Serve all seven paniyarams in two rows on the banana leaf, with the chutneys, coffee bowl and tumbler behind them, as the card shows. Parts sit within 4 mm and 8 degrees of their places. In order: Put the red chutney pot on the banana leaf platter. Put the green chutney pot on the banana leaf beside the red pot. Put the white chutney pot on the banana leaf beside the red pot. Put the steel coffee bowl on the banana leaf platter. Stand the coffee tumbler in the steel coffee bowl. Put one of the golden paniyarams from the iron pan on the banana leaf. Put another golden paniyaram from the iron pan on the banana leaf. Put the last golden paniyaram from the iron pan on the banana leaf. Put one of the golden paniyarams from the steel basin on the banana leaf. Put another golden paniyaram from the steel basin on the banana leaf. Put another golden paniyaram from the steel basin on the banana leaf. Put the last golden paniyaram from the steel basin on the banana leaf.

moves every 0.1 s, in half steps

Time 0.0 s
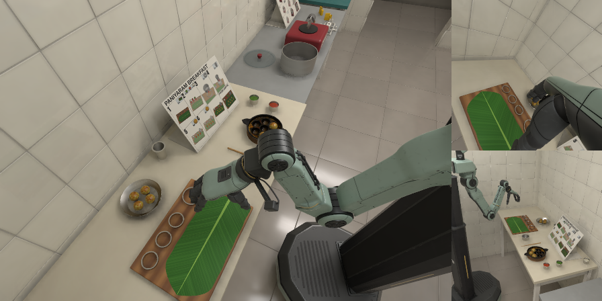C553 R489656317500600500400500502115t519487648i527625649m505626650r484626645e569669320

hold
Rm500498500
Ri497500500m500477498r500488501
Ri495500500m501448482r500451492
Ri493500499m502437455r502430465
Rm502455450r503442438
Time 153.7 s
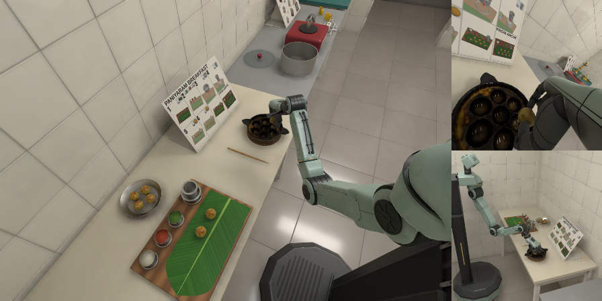C553 R549721458499600505482495598019t523530629i523581631m508554578r487551569e575700349

R464484441504484502500
R453486424502484502500
R445490414502484502500t498502499
R443492410504484502500
R441494406504484502500
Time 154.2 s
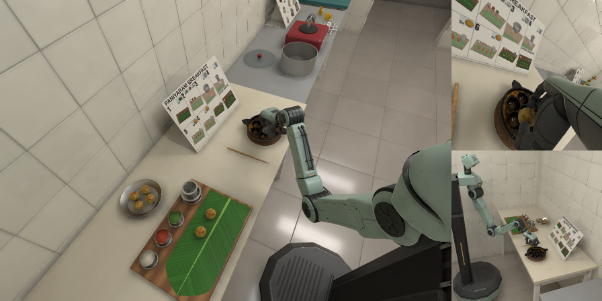C553 R537717437497600509467490594019t522530629i523581631m508554578r487551569e574707335

R441494406502486502500
R441494406502486502500
R441496408502486504500
R443498408502488504500
R443498406502488504500
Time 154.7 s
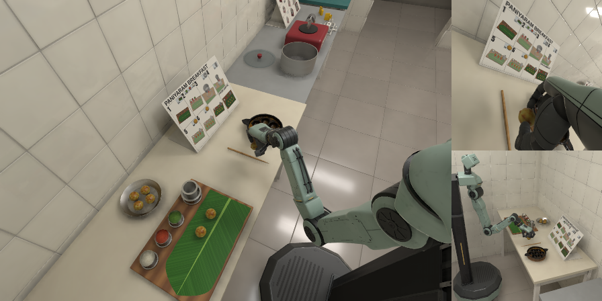C553 R521715411493599513456486589019t521530629i523581631m508554578r487551569e574713318

R441498406502486502500
R441498408502486502500
R441500408502486504500
R443500408502488504500
R443500408504488504500
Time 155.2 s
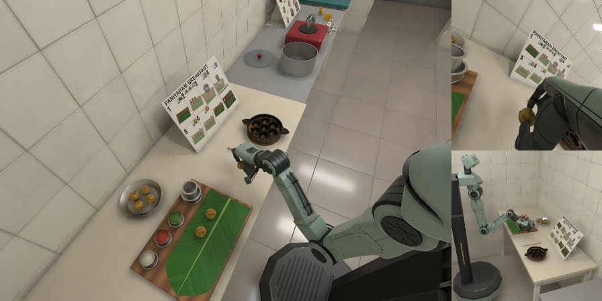C553 R505715386489598515446482582019t521530629i523581631m508554578r487551569e577716304

R441500408504486504500
R443502408502486504500t501502498
R443502408502488504500
R443502408502488506500
R443504408502486506500
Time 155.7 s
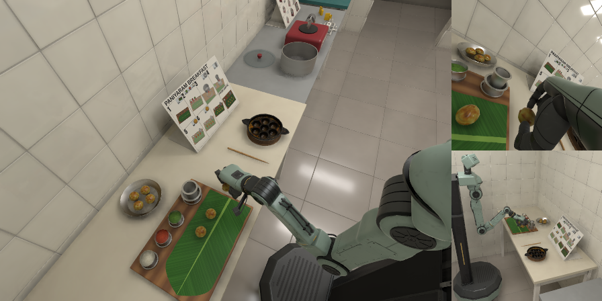C553 R490715362485597518438477575019t523530629i523582631m508554578r487551569e582717296

R443504408502486504500
R441506408502486504500
R441508408502486504500
R443510408500486504500
R443510410500484506500
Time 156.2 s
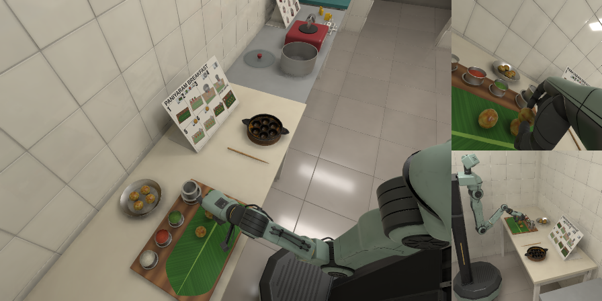C553 R473716334478596518430472565019t523530628i523582631m508554578r487551569e581717295

R443514410502484506500
R445518412502484504500
R449522418500484504500
R456528432500484504500
R468532449500484504500
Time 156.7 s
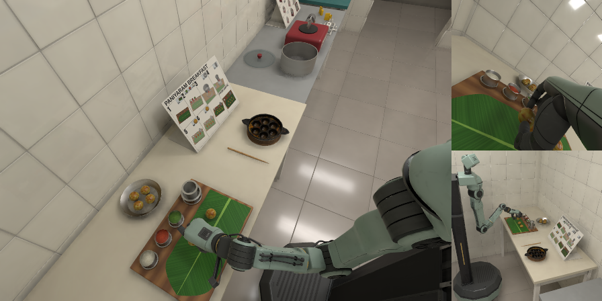C553 R459722311472595517422468554019t523530628i523582631m508554578r487551569e577716293

R481530469500488504500
R490524486498492502500
R496514496
R500506502
hold
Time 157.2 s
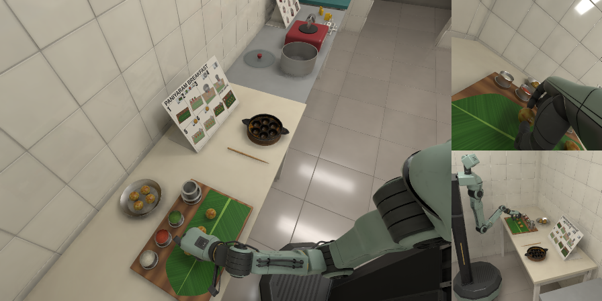C553 R456727306470594515419467549019t523530628i523582631m508554578r487551569e579716293

hold
R496504502
R492510504
R490512504
R492510504
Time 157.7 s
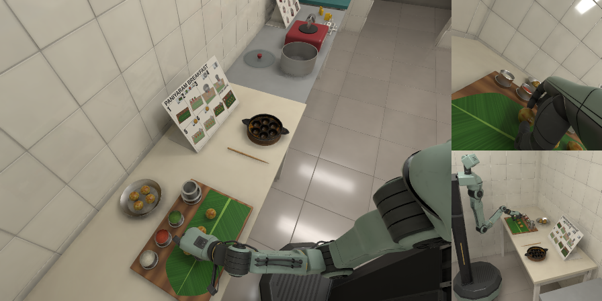C553 R454729307470594515419467549019t523530628i523582631m508554578r487551569e578716293

R494508504
R496506502t499501499i500497499
Ri500499500
Rt500499500i500501500
hold
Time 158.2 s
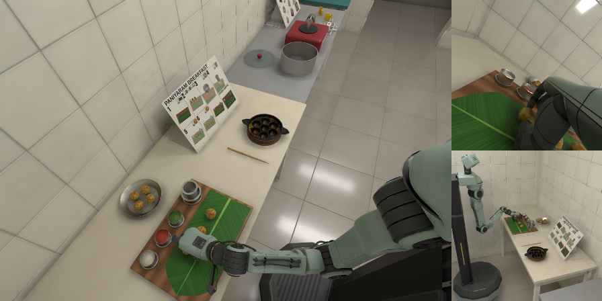C553 R453731307470594515419467549019t522530628i523582631m508554578r487551569e578716293

Rt500498501i500501500
Rt500498500i500502500
Ri500502500m500499503r500499503
R502498500t500496500i499505500m500499506r500499506
R506496498t500497500m500499508r500499507
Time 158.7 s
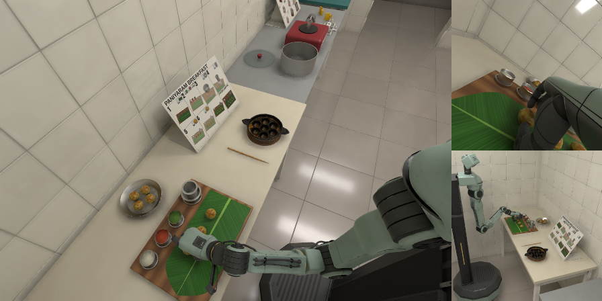C553 R454730307470594515419467549023t522527628i523585631m508553581r487550572e578716293

R506492496498498496500m500500507r500499506
R506488496496498492500i500501499m500500505r500499505
R508484496490500486500m500500503
R510484494487502480500
R512486494487500478500
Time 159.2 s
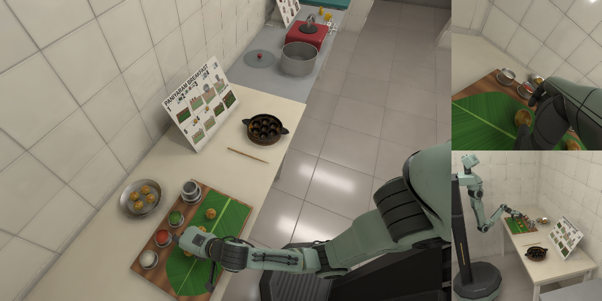C553 R456727306480598508416478550026t522525628i522588630m508553589r487548579e573716293

R512490494487500476500
R510496494487500476500
R508500494489500480500
R510500494492500488500
R512500494
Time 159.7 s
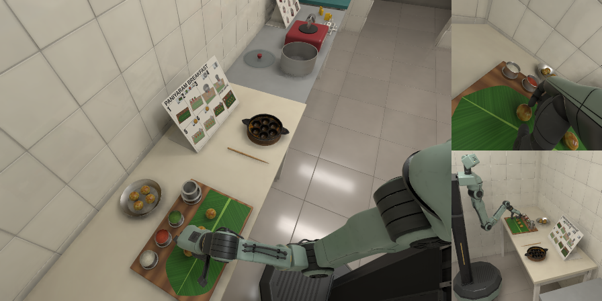C553 R460726304498600498414499551026t522525628i522588630m508553589r487548579e563714294

R512500494
R512500492
R510502494
R510502494
R508496496
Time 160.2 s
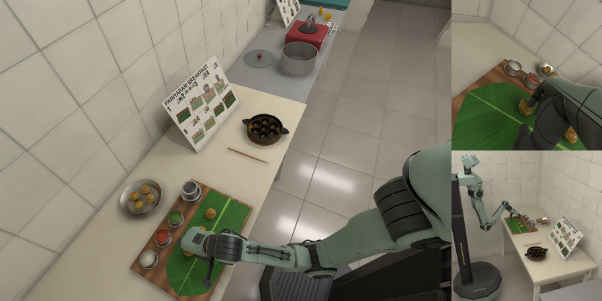C553 R463727302498600498414500551026t522525628i522588630m508553589r487548579e566715293

R504488498
R492480504
R482476509
R476480511
R478486511
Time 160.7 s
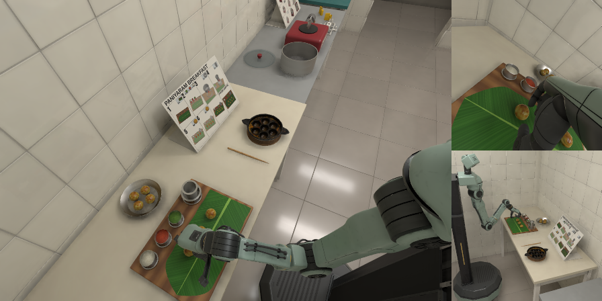C553 R461722303498600498414500551026t522525628i522588630m508553589r487548579e561714294

R486492508
hold
hold
hold
Rt500499502i500501503
Rt500494510i498508512
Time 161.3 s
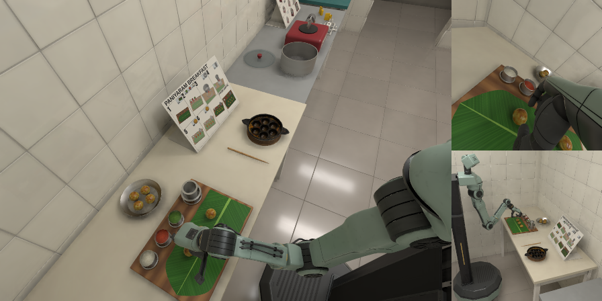C553 R459721304498600498414500551027t522524629i522589631m508553589r487548579e558713294

Rt500482518i497522518
Rt499470517i498528514
Rt500472509i500521506
Rt498483501
Rt498492498i500506499
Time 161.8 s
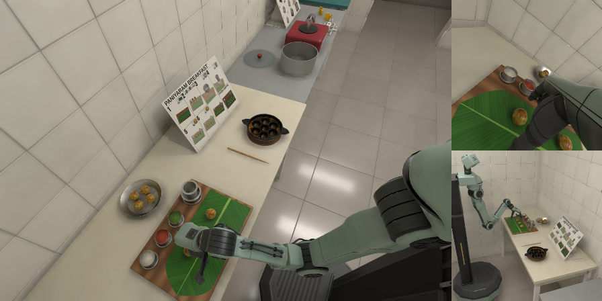C553 R459721304498600498414500551078t522490649i520621650m508553589r487548579e559713294

Rt498497499
hold
R498494502500498500500t500505501i500496501
R494488506t500508501i500492501
R484482513500496500500t500511501i500490501
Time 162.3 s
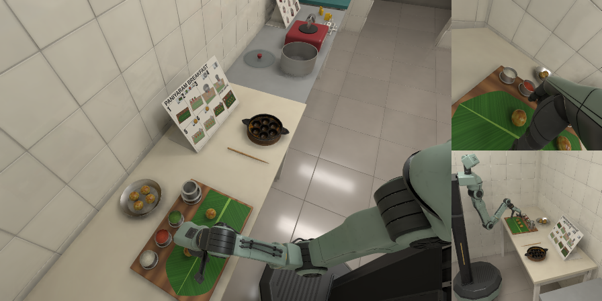C553 R458719305498600498414499551072t520492649i520616651m508553589r487548579e557713294

R471482523498494500500t500510500i500494499
R457482535496492500500t500510500
R444484546498490502500t500510500
R434488554498490502500t500511500i500498499
R426490560496492504500t500511500i500493500
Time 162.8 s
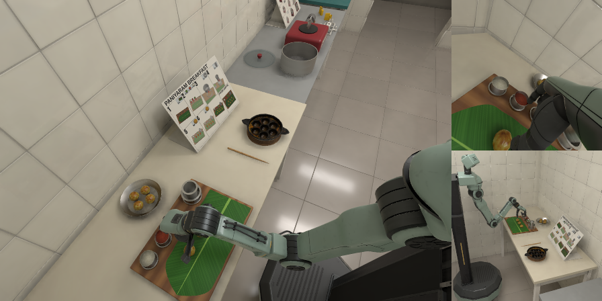C553 R445715315499600496410501543052t520509649i520608650m508553589r487548579e545708299

R422492563496492504500t500510500i500490500
R420496563496490504500t500509500i500490500
R420498565496490504500t500502500i500490500
R420500565498492504500t500501500i500496500
R420502563498492504500t500502500i500495500
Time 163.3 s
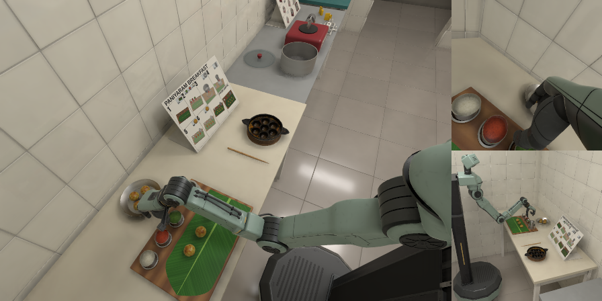C553 R423714332498600491406501535035t520519649i520594650m508553589r487548579e527697311

R424506561496492504500
R428508560498492504500t500499500i500499500
R434512554498492504500t500499500i500499500
R438514546498492504500t500501500
R449520540498492506500
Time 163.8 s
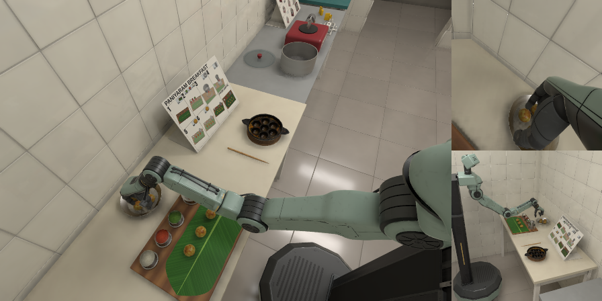C553 R405717346498599487404502528033t520520649i520592650m508553589r487548579e513680322

R457524533500494504500
R473526521500496504500
R488522510500496504500
R496514502
hold
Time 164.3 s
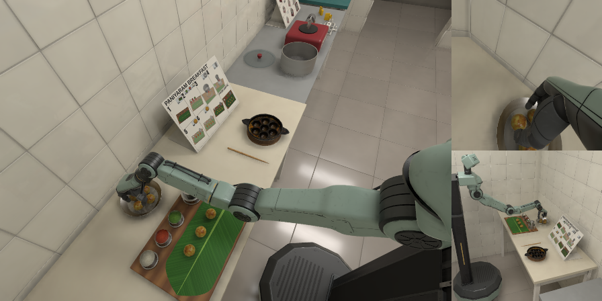C553 R396723353497599486402500522031t520521649i520591650m508553589r487548579e508673326

hold
hold
R498508500
R496516500
R496522500
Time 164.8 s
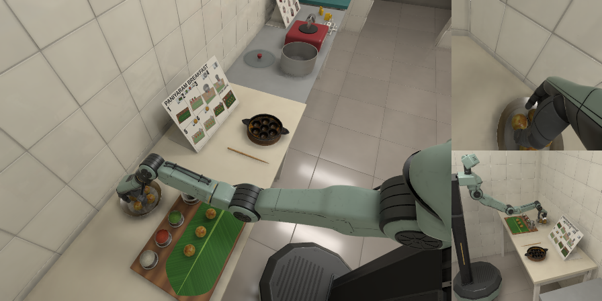C553 R396724353497599486403500522031t520521649i520591650m508553589r487548579e508673326

R498526500
R498526500
R500522498
R500516498
R500512500
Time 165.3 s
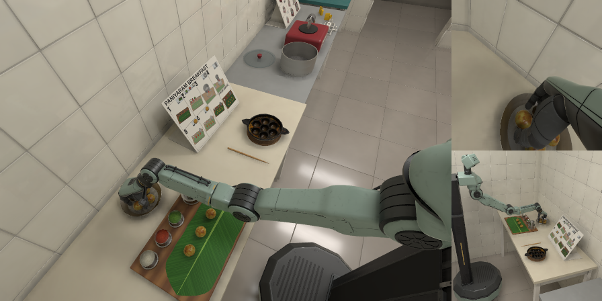C553 R396731352497599486402500522031t520521649i520591650m508553589r487548579e508672326

R500506500
hold
Rt500502500i500497500
Rt500505500i500494500
Rt500508500i500494500
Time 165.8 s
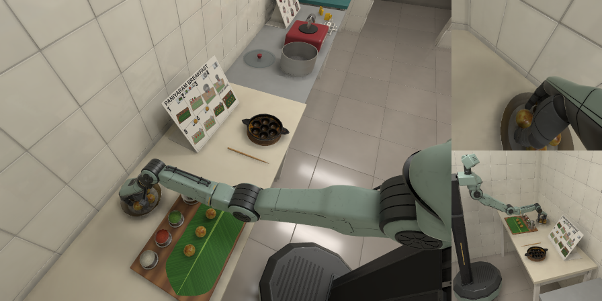C553 R396731352497599486403500522029t520522649i520590650m508553589r487548579e508672326

Rt499505500i500494500
Rt499505500i500493500
Rt500502499i500495499
Rt501506498i501493498m500500497r500500497
Rt501508498i501492498m500500496r500500496
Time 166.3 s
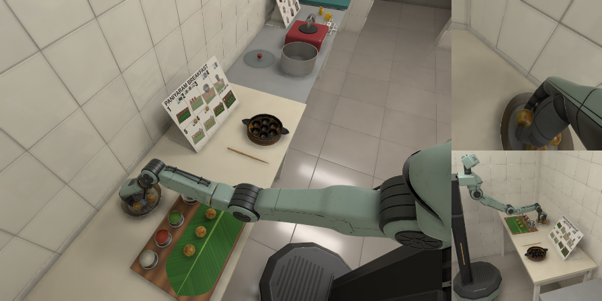C553 R396732352497599486403500522022t520527648i520583650m508553587r487548578e508672326

Rt501509498
Rt501509499m500500496r500500497
Rm500500496r500500497
Rm500500496r500500497
Rm500500496r500501497
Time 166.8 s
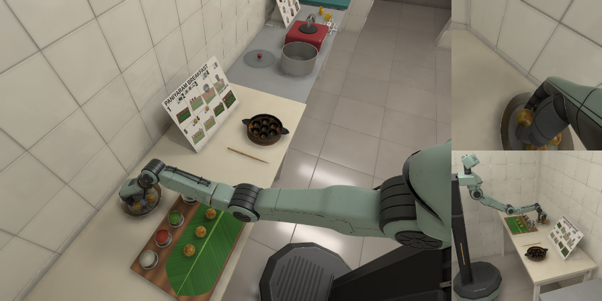C553 R396732352497599486403500522021t520528649i520584650m508553581r487548573e508672326

R500498500i501492499m500500496r500501497
R500488500
R500478500m500501497r500501497
R500462500
R504448500
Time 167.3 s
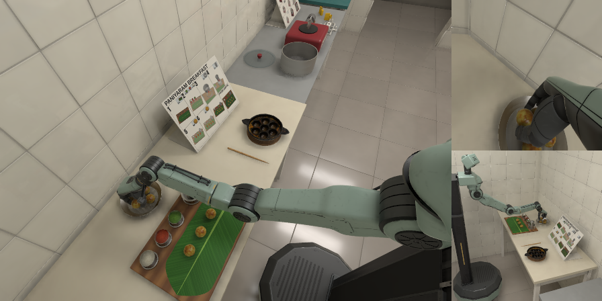C553 R396725352496599486403500522022t520528649i520584650m508554576r487550568e508672326

R516436499i501491498r499502499
R534434495500502498500
R550444494
R564462492
R572472492
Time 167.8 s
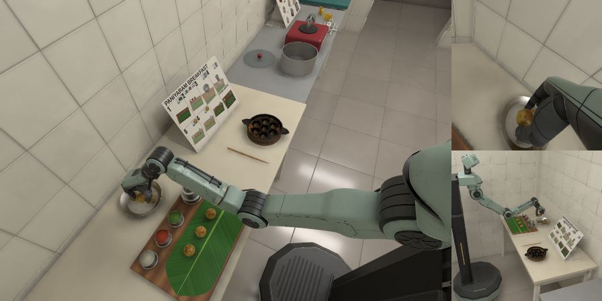C553 R408711351496599487403499524022t520527649i520583650m508554576r486552567e515681324

R584478491500500498500
R594486489500502498500
R600494487
R602498487
R604502490
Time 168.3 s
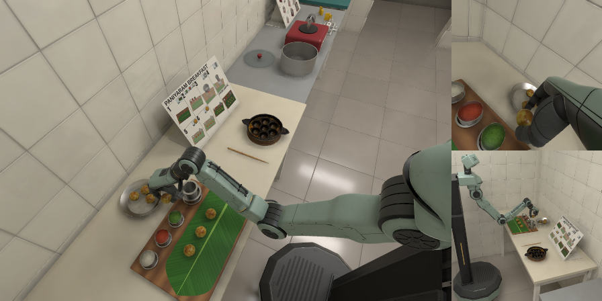C553 R435708348495599488403498525022t520527649i520583650m508554576r486552567e531697321

R604506488498500496500
R604510488
R602514487498500498500
R602516489498500498500
R602518489
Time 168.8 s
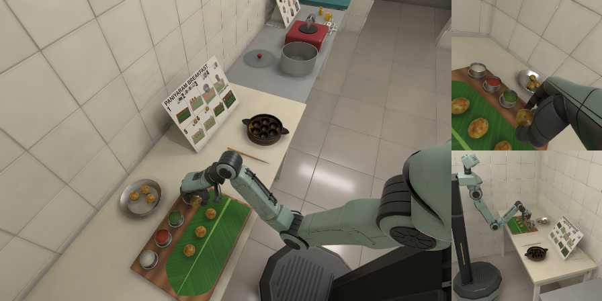C553 R464710345495599488403498526022t520527649i520583650m508554576r486552567e551708315

R602522489498502496500
R600528487
R596532487
R586536489498500498500
R568540492
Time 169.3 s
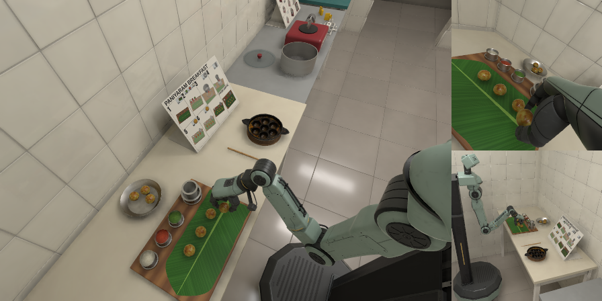C553 R489719342496599487404499527022t520527649i520583650m508554576r486552567e573715304

R548540496
R528534499500502498500
R512526498
R504514500
R502506500
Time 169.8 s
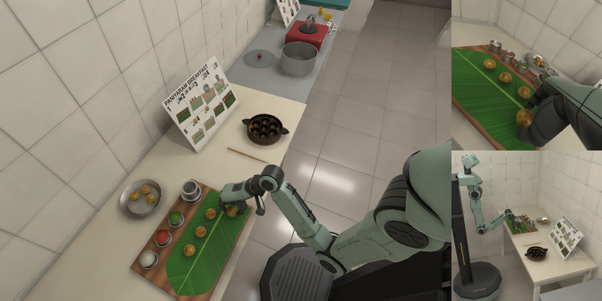C553 R495725342496599487404500528022t520527649i520583650m508554576r486552567e581717298

hold
hold
R500504500
R500510500
R500514500
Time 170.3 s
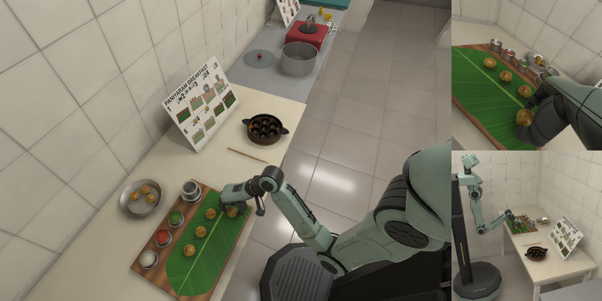C553 R495727342496599487404500528022t520527649i520583650m508554576r486552567e582717298

R500512500
R500508500
R500506500t501506499i501494499
R500504500t500502500i500498500
Rt500499500i500501500
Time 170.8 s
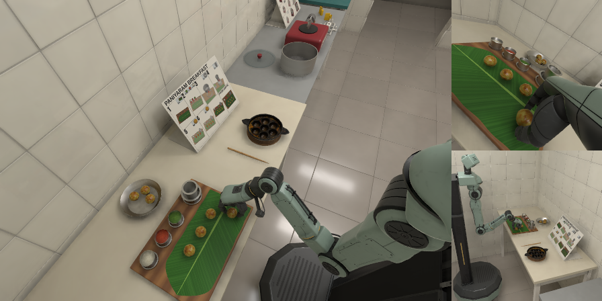C553 R495729342496599487404500528024t520526649i520585650m508554576r486552567e583717297

hold
Rt500499500i500501500
Rt500499500
Rt500497500i500503500
Rt500495500i500506500m500499504r500498503
Rt500496500i500505500m500499508r501497507
Rt500498500m500498509r501497508
Rm500500507r500499507
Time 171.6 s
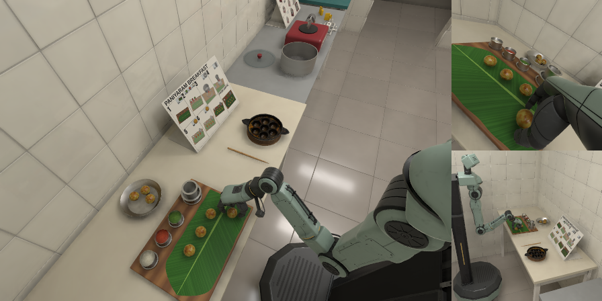C553 R495729342496599487404500528031t520521649i520591650m508552585r487549575e583717297

Rm500500505r500500505
Rr500500503
Rm500500502r500500502
hold
hold
R500490500
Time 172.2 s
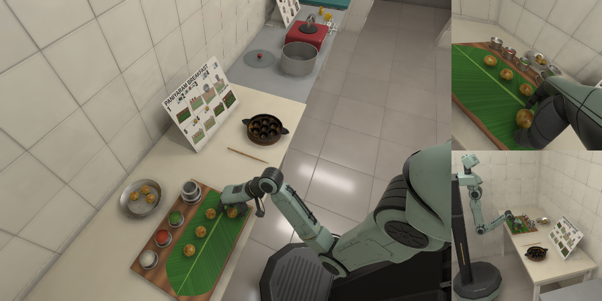C553 R495729342496599487404500528031t519521649i520591650m508552589r486549579e583717297

R500476502
R500458502500502500500
R498442504500506500500
R482432505498518500500
R464428507496528502500
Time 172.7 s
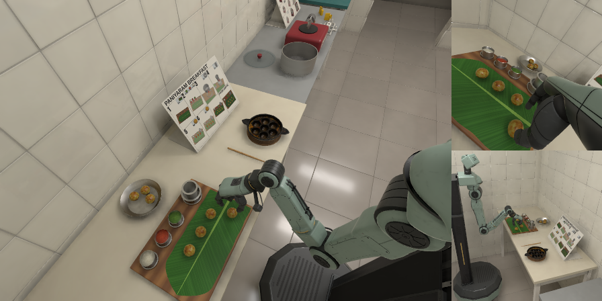C553 R492714343494599487407500537031t519521649i520591650m508552589r486549579e576716302

R444438510496534502500
R429450516496536502500
R419462517496536502500
R413468517496536504500
R411478519496536506500
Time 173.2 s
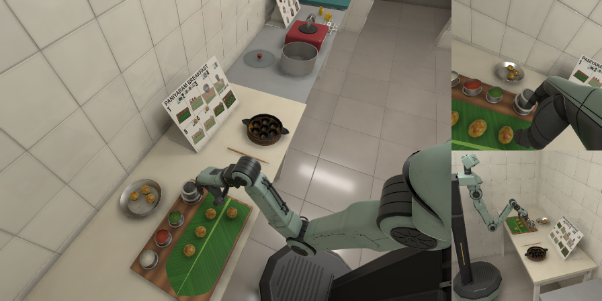C553 R471702347487598485426501567031t519521649i520591650m508552589r486549579e557711311

R407484519496538506500
R405490519498538506500
R403496519498536506500
R403502519498536508500
R405506521500538508500
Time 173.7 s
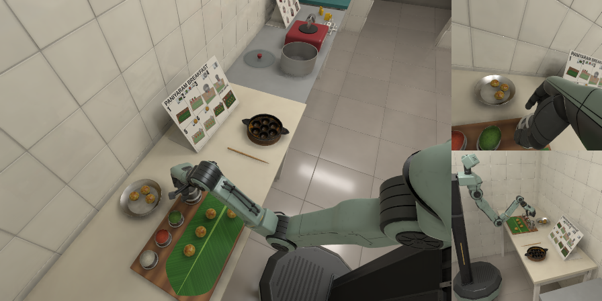C553 R444701352477597487454501589031t519521649i520591650m508552589r486549579e538703312

R405512519500538508500
R407516517500538508500
R411526517500536508500
R415534517500536508500
R427542516502536506500
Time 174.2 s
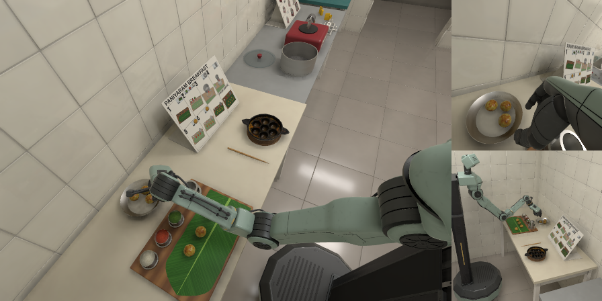C553 R419707357469595495488501599031t520521649i520591650m508552589r486549579e521692311

R438550512502534506500
R452558508502528506500
R468560505502524504500
R484552503502518502500
R496540502500510500500
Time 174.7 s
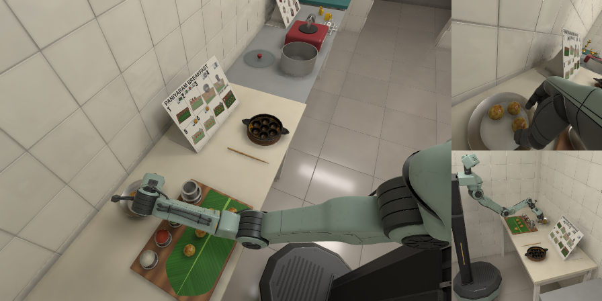C553 R409721359466594504511500599031t520521649i520591650m508552589r486549579e512684309

R500524500500504500500
hold
hold
R500508502
R500516502
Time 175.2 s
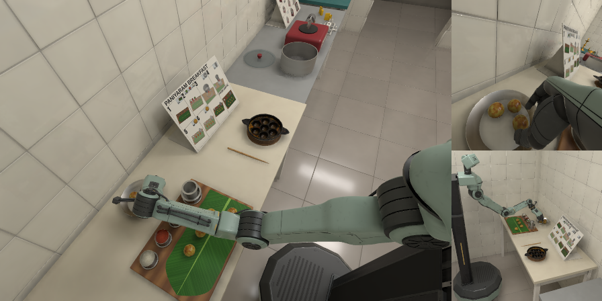C553 R409724359466594504512500599031t520521649i520591650m508552589r486549579e512684309

R498522502500502500500
R498528502
R498526502
R498522502
R498516500
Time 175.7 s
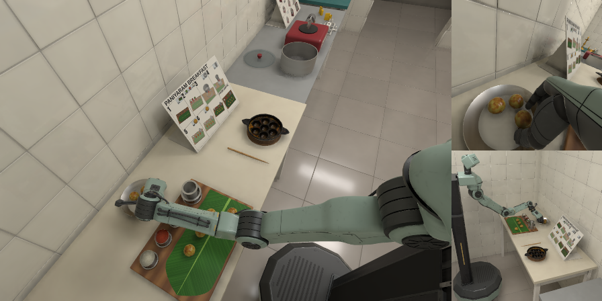C553 R408731360466594504513500599031t520521649i520591650m508552589r486549579e512683309

R498510500
hold
hold
Rt500502500i500497500
Rt500506500i500493500
Rt500509500
